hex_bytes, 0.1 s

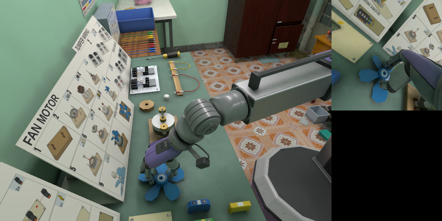R -48 510 308, 0 100 0, -100 0 -9, 38, tips 15 21 122, 23 75 123, 6 74 123, -8 31 78, -18 32 70. Base. Camera 538, -4 65 76, 100 7 0

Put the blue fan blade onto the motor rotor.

8027F88098008008009948008008007F37E7805800800800800800800800800800800800800
